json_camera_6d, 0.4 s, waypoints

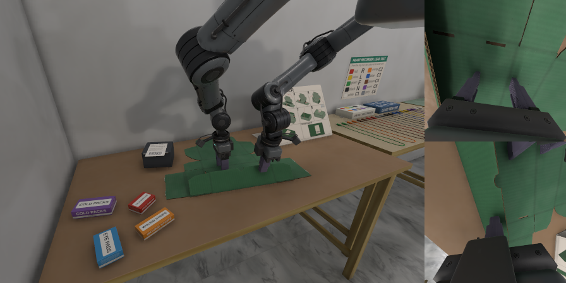R 190 100 761, -4 80 60, -22 -59 78, 0. L 41 106 846, 6 90 42, -23 -40 89, 65. Base. Camera 461, -1 -91 -41
{"right": {"position": [0.190, 0.100, 0.761], "rotation": [-0.975, 0.101, -0.200, -0.221, -0.591, 0.776], "gripper": 0.000}, "left": {"position": [0.041, 0.106, 0.846], "rotation": [-0.972, 0.146, -0.184, -0.228, -0.401, 0.887], "gripper": 0.065}, "base": [0.000, 0.000, 0.000]}

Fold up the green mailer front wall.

{"right": {"position": [0.190, 0.110, 0.777], "rotation": [-0.975, 0.104, -0.196, -0.215, -0.665, 0.715], "gripper": 0.000}, "left": {"position": [0.045, 0.120, 0.843], "rotation": [-0.974, 0.151, -0.169, -0.217, -0.404, 0.889], "gripper": 0.066}, "base": [0.000, 0.000, -0.001]}
